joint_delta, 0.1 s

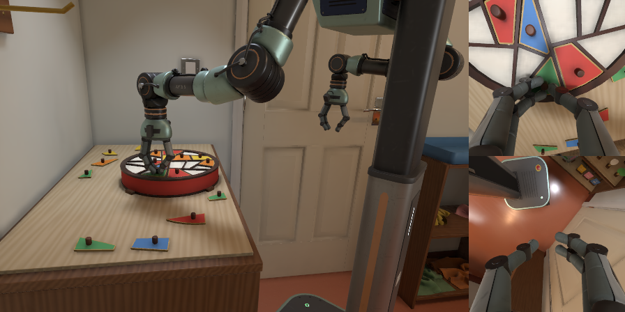R joints -46 -3 140 -2 -94 1, 181 -231 160, 0 0 -100, 100 -6 0, 25, tips 0 -22 146, 12 21 146, -12 21 146. L joints 2 26 84 26 -87 23, 425 409 84, 0 0 -100, -90 -43 0, 3, tips 0 9 146, 12 -13 147, -12 -7 145. Torso joints 939. Base. Camera -280 915 382, 61 -74 -29, -76 -65 3

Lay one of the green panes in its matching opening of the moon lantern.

R500500500500500500499t500500500i500500501m500500501 L499505508505493508506t500504499i500496499m500496500 B500500500
